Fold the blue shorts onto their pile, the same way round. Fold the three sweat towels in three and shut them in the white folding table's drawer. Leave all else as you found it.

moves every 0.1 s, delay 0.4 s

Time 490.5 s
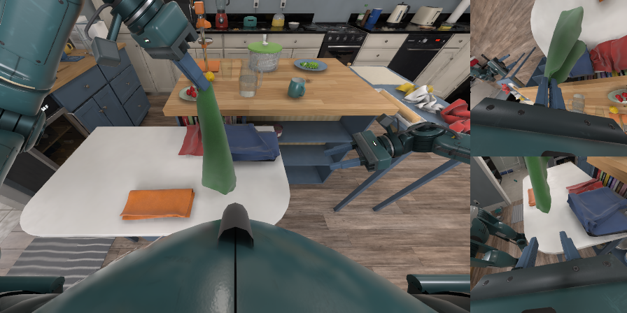C549 R568594329414550507508500600044e629539256 L480539333546586521430520569005e400539303 E500549

hold
hold
hold
hold
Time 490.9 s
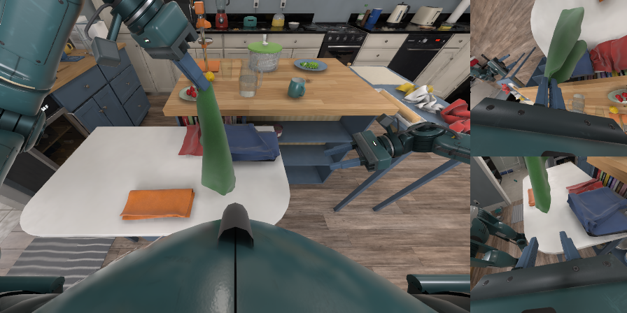C549 R568594329414550507508500600044e629539256 L480539333546586521430520569005e400539303 E500549

hold
hold
hold
hold
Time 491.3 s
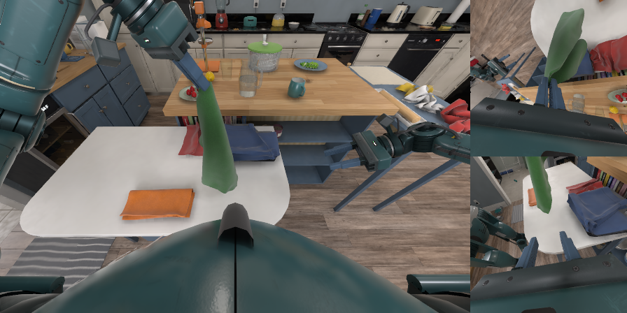C549 R568594329414550507508500600044e629539256 L480539333546586521430520569005e400539303 E500549

hold
hold
hold
hold
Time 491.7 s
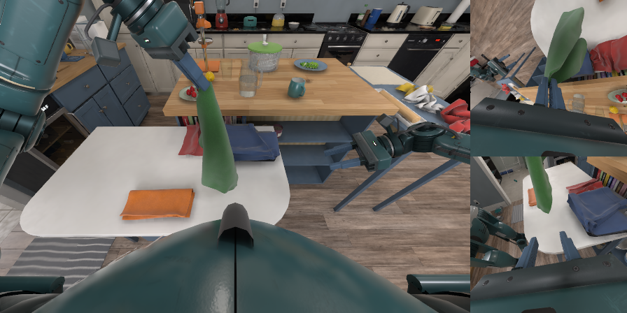C549 R568594329414550507508500600044e629539256 L480539333546586521430520569005e400539303 E500549

hold
hold
hold
hold
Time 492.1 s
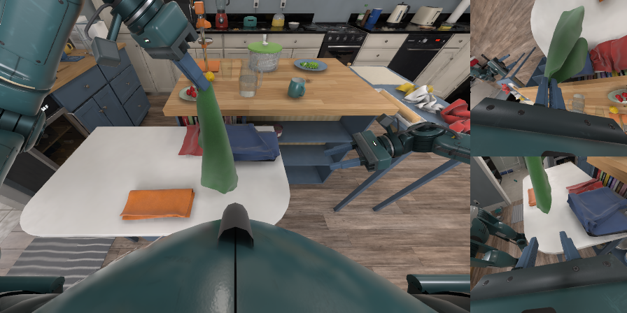C549 R568594329414550507508500600044e629539256 L480539333546586521430520569005e400539303 E500549

hold
hold
hold
hold
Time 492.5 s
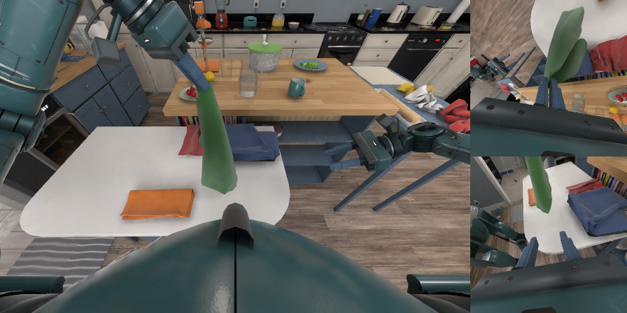C549 R568594329414550507508500600044e629539256 L480539333546586521430520569005e400539303 E500549

hold
hold
hold
hold
